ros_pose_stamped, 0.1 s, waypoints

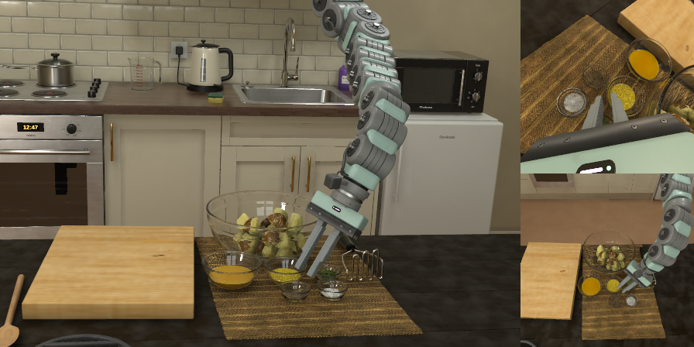R 781 -174 43, 17 -49 -85, -62 -73 30, 18. Base. Camera 2125 -480 620, -95 14 -27, 14 99 4
pose: {position: {x: 0.7811, y: -0.1740, z: 0.0427}, orientation: {x: 0.915, y: -0.299, z: 0.162, w: 0.217}}
gripper: {position: 0.0181}
base: {forward: 0.0000, left: 0.0000, turn_left: 0.000}

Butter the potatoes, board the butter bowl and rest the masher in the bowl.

pose: {position: {x: 0.7806, y: -0.1780, z: 0.0387}, orientation: {x: 0.918, y: -0.292, z: 0.160, w: 0.218}}
base: {forward: 0.0006, left: 0.0000, turn_left: 0.000}
